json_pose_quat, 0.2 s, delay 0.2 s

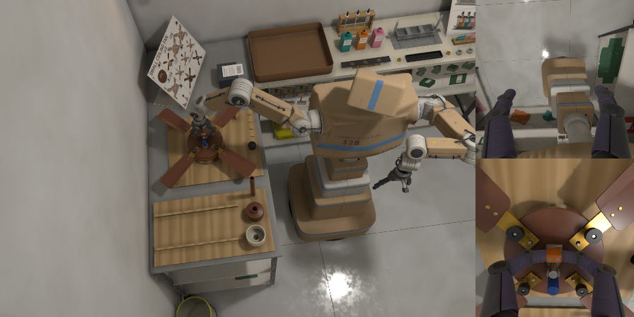R -128 -720 90, 0 0 -100, 0 100 0, 15, tips 0 -17 129, 0 15 130. L 282 92 152, 0 0 -100, 0 -100 0, 126, tips 0 75 146, 0 -74 147. Base. Camera 881 -551 1754, -46 -1 -89, 11 99 -7
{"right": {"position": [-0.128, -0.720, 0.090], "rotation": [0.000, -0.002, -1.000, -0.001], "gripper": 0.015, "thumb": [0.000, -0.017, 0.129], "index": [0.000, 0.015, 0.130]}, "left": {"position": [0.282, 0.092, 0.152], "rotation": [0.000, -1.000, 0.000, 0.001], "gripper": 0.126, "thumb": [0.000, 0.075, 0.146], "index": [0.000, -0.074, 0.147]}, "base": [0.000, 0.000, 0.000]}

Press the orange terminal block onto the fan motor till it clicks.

{"right": {"position": [-0.128, -0.720, 0.081], "rotation": [0.001, -0.002, -1.000, 0.000], "gripper": 0.001, "thumb": [0.000, -0.003, 0.121], "index": [0.000, -0.008, 0.115]}}
